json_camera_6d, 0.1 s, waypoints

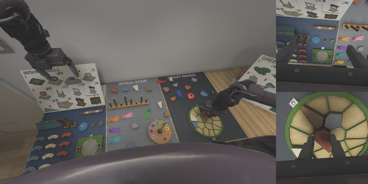R 440 146 691, 0 55 83, 88 39 -26, 34. L -338 -74 479, 0 56 83, 99 -11 8, 110. Base. Head -8 56. Camera 703, 0 -56 -83
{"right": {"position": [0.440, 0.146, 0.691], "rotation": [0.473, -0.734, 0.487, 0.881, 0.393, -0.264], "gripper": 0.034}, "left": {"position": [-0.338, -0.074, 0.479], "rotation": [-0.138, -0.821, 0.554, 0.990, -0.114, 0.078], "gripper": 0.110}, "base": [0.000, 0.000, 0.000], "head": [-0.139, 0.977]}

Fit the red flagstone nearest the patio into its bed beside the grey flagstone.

{"right": {"position": [0.440, 0.154, 0.702], "rotation": [0.473, -0.734, 0.487, 0.881, 0.393, -0.264], "gripper": 0.025}, "left": {"position": [-0.338, -0.073, 0.479], "rotation": [-0.138, -0.822, 0.553, 0.990, -0.114, 0.077], "gripper": 0.110}, "base": [0.000, 0.000, 0.000], "head": [-0.155, 0.974]}
